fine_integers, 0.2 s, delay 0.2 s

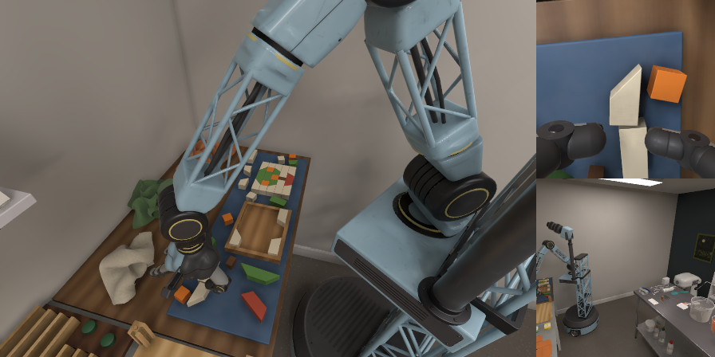R 347 522 67, 4 1 -100, 89 45 4, 30, tips 0 -28 158, 30 120 161, 0 26 160, -30 125 157. Camera 16 606 687, 56 -51 -65, -66 -75 3
34734,52153,6744,16242,26502,483,3005,0,-2775,15778,3034,11984,16124,0,2560,15980,-3034,12481,15693

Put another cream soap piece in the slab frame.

34207,53103,5690,16411,26486,566,3056,0,-2786,15826,3034,12433,15696,0,2579,15962,-3034,12427,15698
